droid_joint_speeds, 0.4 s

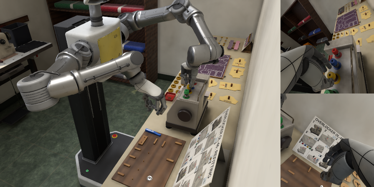R joints 64 88 -50 131 -109 74 -118, 495 -278 292, 0 0 -100, 100 1 0, 26, tips 15 30 134, 26 72 136, 6 71 135, -11 43 71. L joints 111 21 -110 65 -54 106 -3, 567 6 279, 0 -1 -100, 56 -83 1, 26, tips 15 -29 134, 26 -72 136, 7 -72 135, -11 -43 72. Torso joints 710. Base. Camera 804 -996 894, -38 74 -55, 90 44 -4

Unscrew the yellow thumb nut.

[0.00, 0.00, 0.00, 0.00, -0.01, 0.00, 0.00, 0.75, 0.000, 0.000, 0.000, 0.000, 0.000, 0.000, 0.000, 0.000, 0.000, 0.000, 0.000, 0.000, 0.24, 0.15, 0.10, 0.77, -0.92, -0.49, -1.27, 0.75, 0.000, 0.000, 0.000, 0.000, 0.000, 0.000, 0.000, 0.000, 0.000, 0.000, 0.000, 0.000, 0.003, 0.000, 0.000, 0.000]
